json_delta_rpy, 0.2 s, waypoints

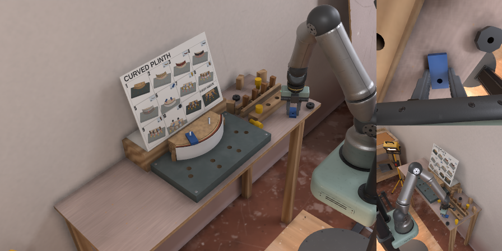R 399 -98 864, 0 0 -100, -83 -56 0, 29. Base. Camera -337 1166 1958, 58 -52 -63, -71 -70 -7

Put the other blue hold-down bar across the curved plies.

{"arm": {"position": {"x": 0.4, "y": 2.3, "z": 12.0}, "rotation": {"roll": -0.4, "pitch": 0.3, "yaw": -1.0}, "grip": 0.00}, "base": {"forward": 0.0, "left": 0.2, "turn_left": 0.0}}
